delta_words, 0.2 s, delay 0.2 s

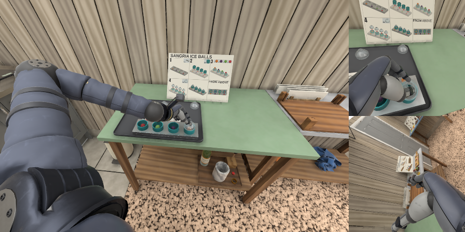R 503 19 23, 13 -7 99, 95 29 -10, 96, tips 15 -12 123, 21 106 124, 4 106 125, -13 107 122, -28 104 102. L 70 422 455, 66 75 -2, -4 0 -100, 6, tips 15 -31 125, 16 -58 126, 7 -45 63, -10 -43 56, -22 -41 52. Base. Head 34 41. Camera 514, 0 65 76, 100 0 0

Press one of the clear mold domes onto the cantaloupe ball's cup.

R left 1 up 1 near 1 tipaway 0t500500500i500500500r500500500 L up 5 near 1 tipaway 0 close 6t502491498i502509497m500501502r500501501l501500500 B500500500
